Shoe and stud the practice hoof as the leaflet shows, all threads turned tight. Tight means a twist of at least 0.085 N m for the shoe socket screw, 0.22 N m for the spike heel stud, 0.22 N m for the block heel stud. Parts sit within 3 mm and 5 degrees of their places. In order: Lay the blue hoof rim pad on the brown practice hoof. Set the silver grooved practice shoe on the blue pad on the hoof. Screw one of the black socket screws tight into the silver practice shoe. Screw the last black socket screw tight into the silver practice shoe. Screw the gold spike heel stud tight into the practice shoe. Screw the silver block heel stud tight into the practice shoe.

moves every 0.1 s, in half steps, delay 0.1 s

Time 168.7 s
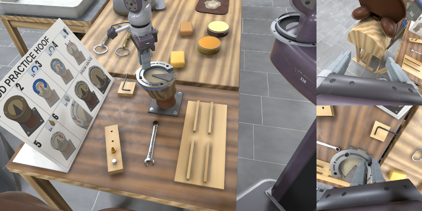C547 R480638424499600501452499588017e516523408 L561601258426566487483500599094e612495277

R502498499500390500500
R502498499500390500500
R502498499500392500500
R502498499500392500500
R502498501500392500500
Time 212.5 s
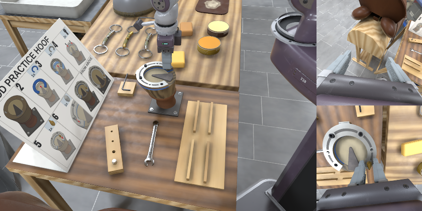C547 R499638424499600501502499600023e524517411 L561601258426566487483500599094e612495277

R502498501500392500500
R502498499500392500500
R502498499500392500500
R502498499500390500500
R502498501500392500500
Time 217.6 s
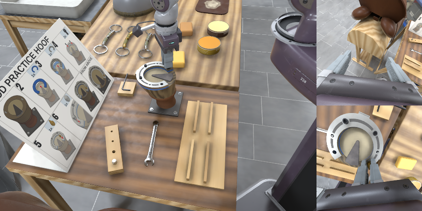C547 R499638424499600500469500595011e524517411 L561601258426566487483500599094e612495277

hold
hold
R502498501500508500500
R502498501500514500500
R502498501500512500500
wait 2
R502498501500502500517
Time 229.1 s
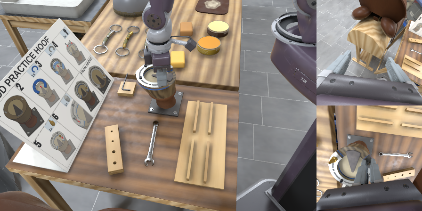C547 R494638402500600500500500400011e520516395 L561601258426566487483500599094e612495277

R498498499501608502500
R500498500501608502500
R500498500502608501500
R500498500500610500500
R499498502501610502500
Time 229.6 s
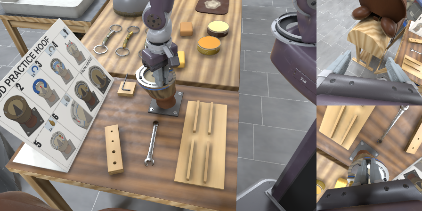C547 R494638401500600500414500450011e520516395 L561601258426566487483500599094e612495277

R499498502501608502500
R499498502500608500500
R500498500502608501500
R500498500502608501500
R502498501502610501500
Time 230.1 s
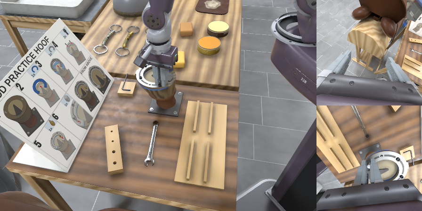C547 R494638401500600500413500549011e520516395 L561601258426566487483500599094e612495277

R502498501501610502500
R502498501502604501500
R502498501502580501500
R502498501501552502500
R502498501502526501500
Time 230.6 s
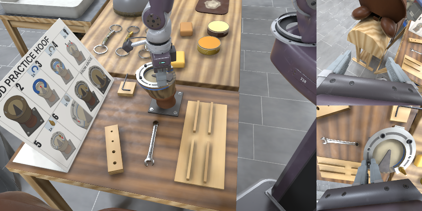C547 R494638402500600500490500599011e520516395 L561601258426566487483500599094e612495277

hold
hold
hold
R502498501500474500512
R502498501500444500500
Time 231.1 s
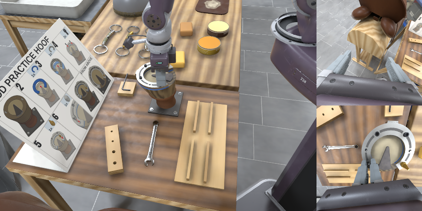C547 R494638402499600500498500600011e520516395 L561601258426566487483500599094e612495277

R502498501500418500500
R502498499500400500500
R502498499500392500500
R502498501500392500500
R502498501500392500500
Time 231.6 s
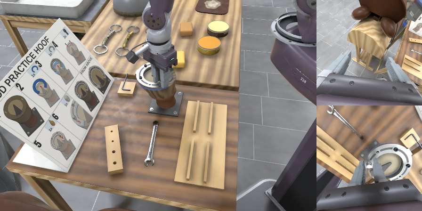C547 R494638402499600501422499563023e520516395 L561601258426566487483500599094e612495277

R502498501500392500500
R502498499500392500500
R502498499499390498500
R502498501501390498500
R502498501500392500500
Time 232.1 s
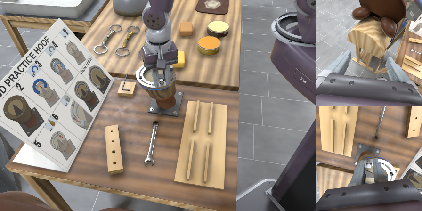C547 R494638402500600501406500465023e520516395 L561601258426566487483500599094e612495277

R502498499498392499500
R502498501498392499500
R502498501500392500500
R500498500500392500500
R500498500500390500500
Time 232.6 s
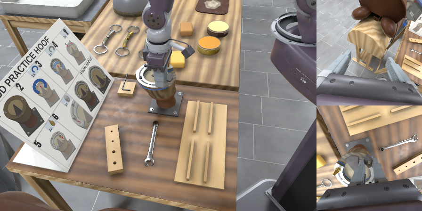C547 R494638402499600500483500401023e520516395 L561601258426566487483500599094e612495277

R502498501500390500500
R502498499500390500500
R502498499500392500500
R502498501500392500500
R502498501500390500500
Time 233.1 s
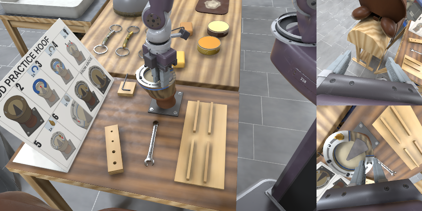C547 R494638402499600500577501436023e519516395 L561601258426566487483500599094e612495277

R502498499500392500500
R502498499500392500500
R502498501500392500500
R502498501500402500500
R502498501500440500500
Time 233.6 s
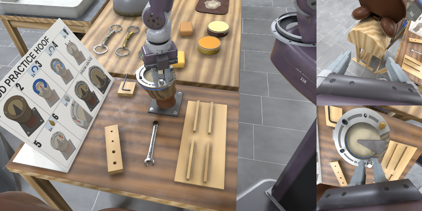C547 R494638402499600501594500533023e519516395 L561601258426566487483500599094e612495277

hold
hold
hold
R502498499500500500476
hold
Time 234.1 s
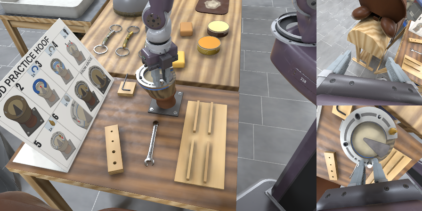C547 R494638402499600501587500549022e519516395 L561601258426566487483500599094e612495277

hold
hold
R502498501500516500500
R502498501499540502500
R502498501499568502500
R500498500500592500500
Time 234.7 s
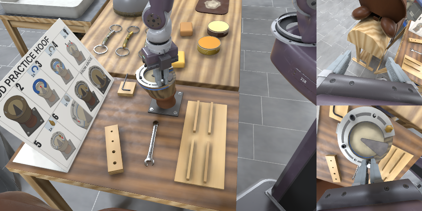C547 R494638402499600500593500536011e519516395 L561601258426566487483500599094e612495277

R500498500500604500500
R500498500502608501500
R500498500502610501500
R500498500500608500500
R502498501500608500500
